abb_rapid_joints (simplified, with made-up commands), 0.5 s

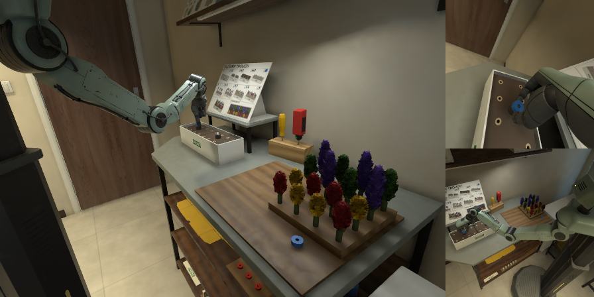R joints 12 46 67 20 -81 -30, 822 -78 123, 0 1 -100, 94 35 0, 12, tips 15 33 148, 22 76 151, 8 52 85, -13 48 76. Torso joints 613. Base. Camera -368 -574 446, 89 27 -35, 26 -96 -8
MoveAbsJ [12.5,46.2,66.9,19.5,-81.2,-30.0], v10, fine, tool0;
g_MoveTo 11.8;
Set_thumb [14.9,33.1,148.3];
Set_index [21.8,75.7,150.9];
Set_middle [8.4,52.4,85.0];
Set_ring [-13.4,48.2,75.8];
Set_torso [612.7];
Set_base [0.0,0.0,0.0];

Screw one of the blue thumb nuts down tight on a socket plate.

MoveAbsJ [4.6,42.1,74.9,-10.4,-81.2,15.3], v300, fine, tool0;
g_MoveTo 0.0;
Set_thumb [24.5,54.8,142.0];
Set_index [24.8,53.0,142.8];
Set_middle [8.2,52.4,78.2];
Set_ring [-13.4,49.5,70.7];
